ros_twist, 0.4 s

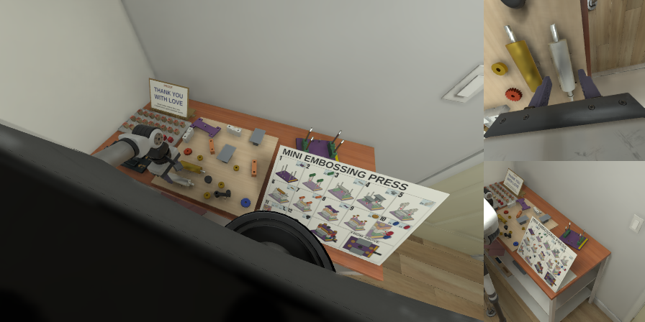R 436 403 57, -1 0 -100, -100 -2 1, 52. Base. Head 22 56. Camera 236 27 641, 52 21 -83, 37 -93 0

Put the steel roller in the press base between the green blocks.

twist: {linear: {x: -0.002, y: 0.000, z: -0.052}, angular: {x: 0.00, y: 0.00, z: 0.00}}
gripper: {position: 0.052}
cmd_vel: {linear: {x: 0.000, y: 0.000}, angular: {z: 0.000}}
head: {pan: 0.00, tilt: 0.00}
